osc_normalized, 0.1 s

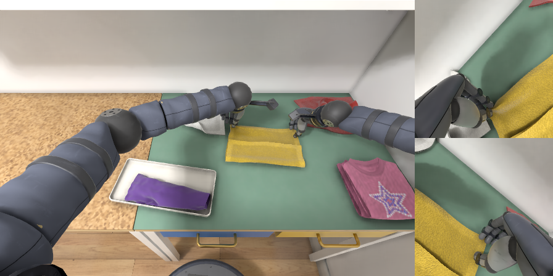R 642 -281 819, 0 2 -100, 100 9 0, 24, tips 15 28 124, 21 67 126, 4 66 126, -12 67 122, -27 68 110. L 641 -49 845, -7 6 -100, -100 5 8, 0, tips 16 -38 125, 24 -50 126, 4 -48 125, -12 -47 121, -28 -49 109. Base. Head 5 52. Camera 125 6 1402, 61 5 -79, 9 -100 0

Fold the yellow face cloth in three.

[0.000, 0.000, -0.006, 0.000, 0.000, 0.000, 0.49, 0.000, 0.000, 0.000, 0.000, 0.000, 0.000, 0.000, 0.000, 0.000, 0.000, 0.000, 0.000, 0.000, 0.000, 0.000, 0.000, 0.000, 0.000, 0.000, 0.000, 0.000, 1.00, 0.000, 0.000, 0.000, 0.000, 0.000, 0.000, 0.000, 0.000, 0.000, 0.000, 0.000, 0.000, 0.000, 0.000, 0.000, 0.000, 0.000, 0.000, 0.000, 0.000]
